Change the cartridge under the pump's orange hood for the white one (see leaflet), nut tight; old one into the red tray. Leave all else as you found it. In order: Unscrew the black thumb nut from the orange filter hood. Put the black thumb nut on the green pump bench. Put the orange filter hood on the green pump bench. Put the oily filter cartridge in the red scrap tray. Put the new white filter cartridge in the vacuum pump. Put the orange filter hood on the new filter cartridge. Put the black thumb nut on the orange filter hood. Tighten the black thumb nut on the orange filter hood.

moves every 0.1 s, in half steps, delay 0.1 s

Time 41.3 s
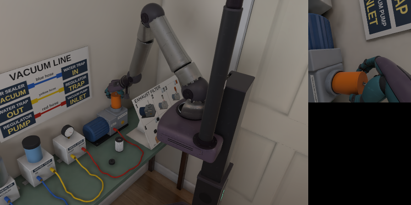C533 R458696573503587549400500507051t515513625i524580625m506579625r490541557l479540552e505568525

R503396496
R501388486500496500500r499501499l500501499
R498396467500494500500
R495434437500486500500
R491478405499480498500
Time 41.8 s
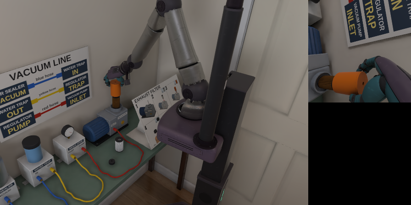C533 R457674568501587549400499503051t515513625i524580625m506579625r490542556l478542551e521554514

R489510385499474498500
R488522379500474500500
R489524380498474501500
R491526379498474501500
R489524380498474501500
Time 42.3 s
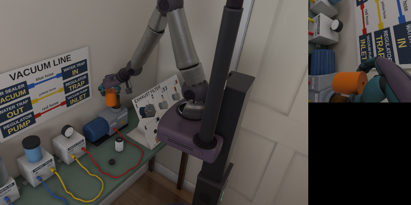C533 R454678541491587548401500483051t515513625i524580625m506579625r490542556l478542551e518552505

R488526381500474500500
R483526382500474500500
R480526384500474500500
R480526384500474500500
R475526384500474500500
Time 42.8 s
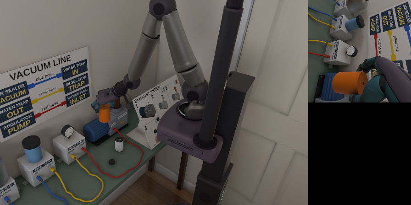C533 R449685514482587546407500463051t515513625i524580625m506579625r490542556l478542551e510554497

R472526386498474501500
R470526387498474501500
R466526388498474501500
R464526388500474500500
R460526390500474500500
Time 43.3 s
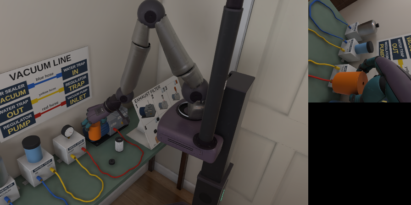C533 R441691487473587541417500445051t515513625i524580625m506579625r490542556l478542551e500560488

R461528391500474500500
R464538397498474501500
R465550403498472501500
R470566421498478501500
R477578437500486500500e432576476
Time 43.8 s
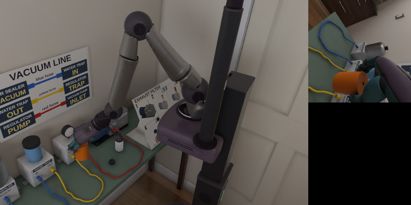C533 R431701464465587534430500429051t515513625i524580625m506579625r490542556l478542551e489570479

R486590458e433584477
R493594474499496503500e437590480
R499598489e441592484
R504594498e449590489
R503578501e460576494
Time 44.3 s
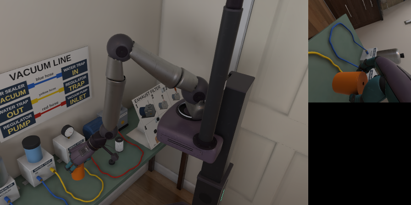C533 R429723458464587533432500427051t515513625i524580625m506579625r490542556l478542551e474590474

R503558501500500500500e473558497
R503530501
R504512500
hold
hold
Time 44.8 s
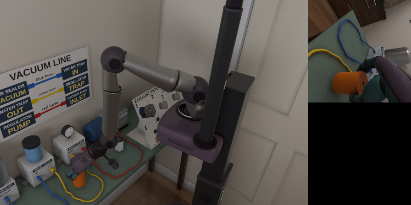C533 R429731458464587533432500427051t515513625i524580625m506579625r490542556l478542551e471597474

hold
R503506501497500499500
R502516504
R502520504497500499500
R503516501t501516498i499493499m500492498r500501500
R504510500t500506500i500497500m500497500
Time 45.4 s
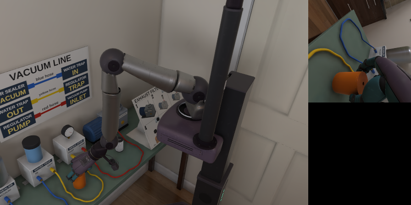C533 R429734458465588532432499427051t515513625i524580625m506579625r490542556l478542551e470601475

Rt500499500i500501500m500501500r500499500
Rt500497500i500503500m500503500r500499500
Rt500495500i500505500m500505500
Rt500493500i500508500m500508500r500499504l500498504
Rt500495500i500505500m500506500l500499503
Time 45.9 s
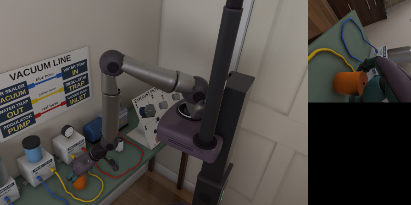C533 R429735458465588532432499427062t515508625i524585625m506585626r490541557l478541551e469601475

Rt500498500i500502500m500503500r500499507l501498506
R504494498t500499500i500501500m500501500
R510476492r500499503l500500503
R520454487t500498500i500502500m500502500r500500502l500500502
R534426488500502500500r500500502l500500502
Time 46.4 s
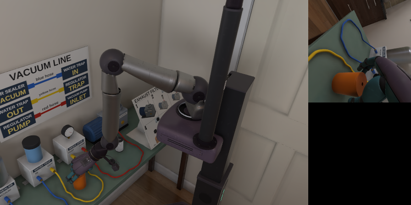C533 R430732457465588532432499427069t514505625i524589625m506588626r490540563l478540557e471598474

R543410499500506500500r500500502l501499502
R547418536500514500500r500500502
R546436575500522500500
R543452604500526500500t501505500i500497500m500497500r500501500
R542456614500528500500t500502500i500498500m500498500r500500501
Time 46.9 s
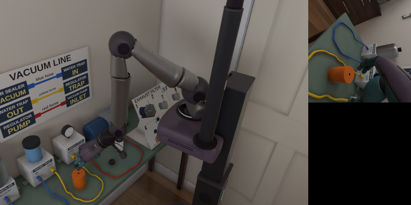C533 R440715467468588535424499435070t515504625i524589625m506589625r490540566l479539559e479581478

R542458614502528499500t501505500i500497500m500497499r500500499
R540458615503528501500t500499500i500499500m501500500r500499500
R537458614503528501500
R534460616502528499500t500499500i500499500m500499500
R530460618502528499500m500499500
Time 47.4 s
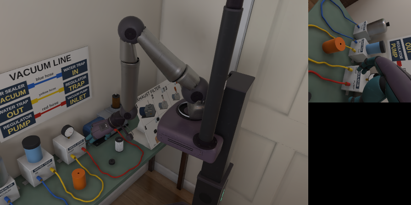C533 R449706493477588542411499453066t515506625i524587625m507588625r490540566l479539559e487571490

R529460619502528499500t500499500m499500500r500501500
R526460618502528499500t500505500i500497500m500498500
R521460618503528501500t500502500i500499500m500499500
R518460620503528501500t500505500i500497500m500497500
R514462622501528502500t500499500i500499500m500499500
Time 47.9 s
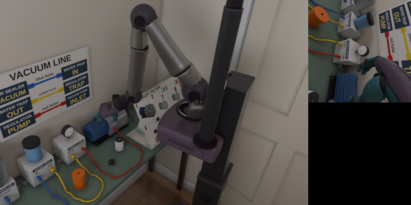C533 R454697521487587547403500474061t515509625i524584625m506585625r490540566l479539559e497564500

R513462623500526500500t500500499i500501500
R511462624500528500500t500499500i500499500
R510460622502528499500i500501500m500499500
R509464621503528501500t500502500i500499500
R508470619503526501500t500506500i500498500m500497500r500500499l500500499
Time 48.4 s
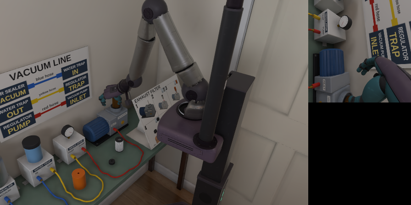C533 R456689549498587549400500496060t515509625i524584625m506584625r490540566l479539559e506559508

R509484612503524501500t500500499i500499500m500499500r500500501l500501500
R508504585500516500500t500499500l500500501
R507518555t500498500r500500501l500500501
R505518527
hold
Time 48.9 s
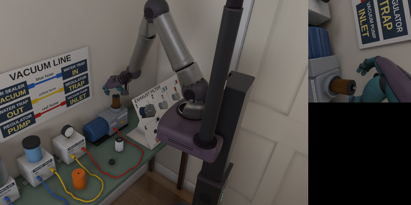C533 R457689567503587549400500507058t515510624i524583625m506583625r490540567l478539560e507562516

hold
hold
R503514505t500502500i500499500m500499500
R503528514502500499500t500506500i500497500m500497500r500500498l500500499e484524525
R503542521t500503500r500500499
R502544524t500506500i500497500m500497500r500500499
